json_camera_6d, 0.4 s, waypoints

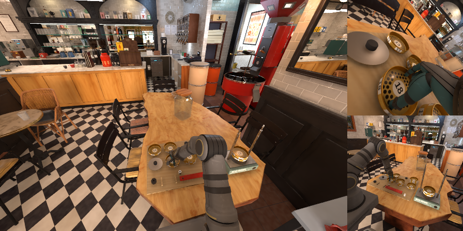R -9 325 873, 0 83 56, -36 -52 77, 47, tips 13 -2 105, 13 78 106, 5 37 62. Base. Camera 788, 0 -83 -56
{"arm": {"position": [-0.009, 0.325, 0.873], "rotation": [-0.935, 0.200, -0.294, -0.356, -0.524, 0.774], "gripper": 0.047, "thumb": [0.013, -0.002, 0.105], "index": [0.013, 0.078, 0.106], "middle": [0.005, 0.037, 0.062]}, "base": [0.000, 0.000, 0.000]}

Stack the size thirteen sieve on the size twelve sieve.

{"arm": {"position": [-0.043, 0.288, 0.875], "rotation": [-0.921, 0.218, -0.321, -0.388, -0.517, 0.763], "gripper": 0.043, "thumb": [0.013, 0.001, 0.105], "index": [0.013, 0.077, 0.106], "middle": [0.005, 0.036, 0.062]}, "base": [0.000, 0.000, 0.000]}
